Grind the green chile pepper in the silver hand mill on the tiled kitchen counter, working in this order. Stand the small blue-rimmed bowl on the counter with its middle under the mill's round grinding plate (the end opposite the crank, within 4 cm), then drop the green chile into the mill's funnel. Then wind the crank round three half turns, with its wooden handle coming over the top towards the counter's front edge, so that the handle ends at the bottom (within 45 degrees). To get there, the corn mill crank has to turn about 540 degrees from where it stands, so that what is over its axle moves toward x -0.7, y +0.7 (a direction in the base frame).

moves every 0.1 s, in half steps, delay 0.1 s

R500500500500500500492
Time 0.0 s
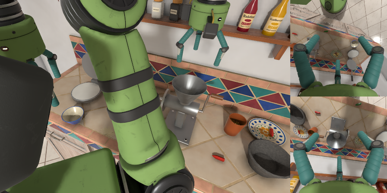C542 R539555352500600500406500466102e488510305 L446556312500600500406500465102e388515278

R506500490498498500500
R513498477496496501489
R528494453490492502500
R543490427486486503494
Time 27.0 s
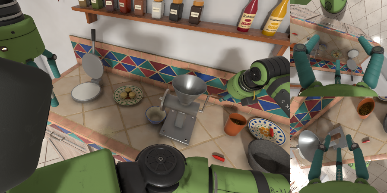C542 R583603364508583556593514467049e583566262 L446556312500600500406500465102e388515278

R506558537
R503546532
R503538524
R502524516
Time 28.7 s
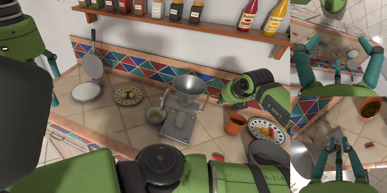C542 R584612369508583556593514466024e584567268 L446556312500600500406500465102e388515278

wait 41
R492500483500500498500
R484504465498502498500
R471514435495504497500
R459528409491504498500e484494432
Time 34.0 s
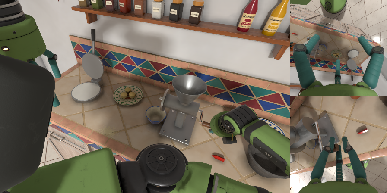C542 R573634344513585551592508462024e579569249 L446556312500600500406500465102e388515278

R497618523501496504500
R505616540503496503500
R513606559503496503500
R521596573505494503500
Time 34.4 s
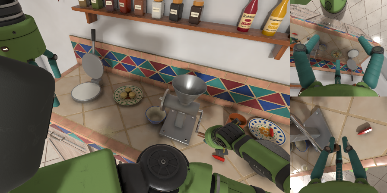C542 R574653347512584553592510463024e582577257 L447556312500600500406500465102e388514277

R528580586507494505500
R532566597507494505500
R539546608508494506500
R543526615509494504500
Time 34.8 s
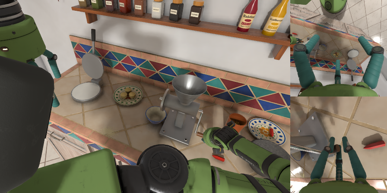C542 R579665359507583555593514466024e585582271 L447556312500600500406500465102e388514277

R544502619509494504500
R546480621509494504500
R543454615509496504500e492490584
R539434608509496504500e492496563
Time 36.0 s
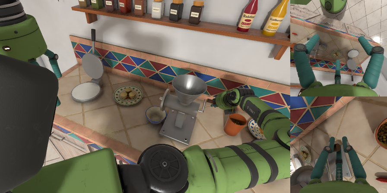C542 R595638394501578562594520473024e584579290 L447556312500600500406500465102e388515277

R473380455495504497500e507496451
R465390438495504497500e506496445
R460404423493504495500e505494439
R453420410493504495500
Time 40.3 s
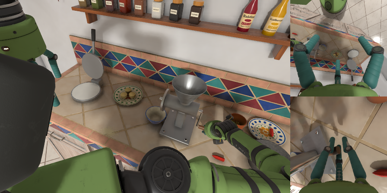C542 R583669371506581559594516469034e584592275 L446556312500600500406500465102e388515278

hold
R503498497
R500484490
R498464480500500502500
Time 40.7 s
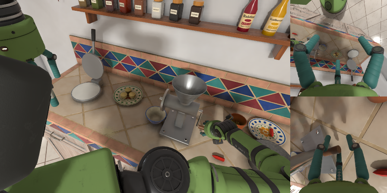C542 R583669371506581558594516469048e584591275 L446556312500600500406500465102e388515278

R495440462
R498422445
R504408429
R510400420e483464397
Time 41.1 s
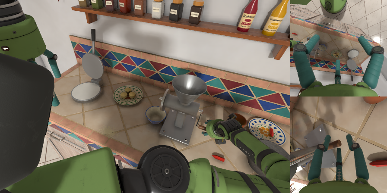C542 R583659365505581559594517469048e583588264 L446556312500600500406500465102e388515278

R514402419e477466399
R516412427
R513430442
R509450459
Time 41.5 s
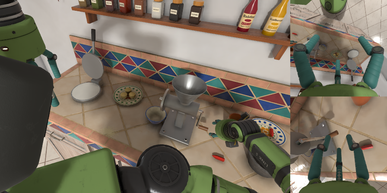C542 R585644353505581559594516469048e579583250 L446556312500600500406500465102e388515278

R505472476
hold
hold
hold
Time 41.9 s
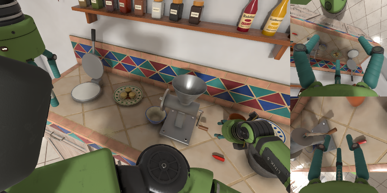C542 R586640349505581559594516469048e578581247 L446556312500600500406500465102e388515278

hold
hold
hold
hold
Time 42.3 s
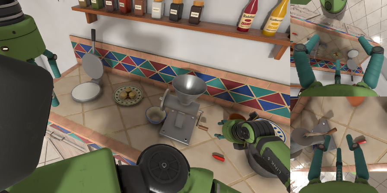C542 R586640349505581559594517469048e578581247 L446556312500600500406500465102e388515278

hold
hold
hold
hold
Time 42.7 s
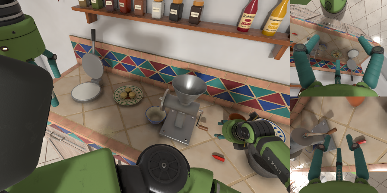C542 R586640349505581558594517469048e578581247 L446556312500600500406500465102e388515278

done
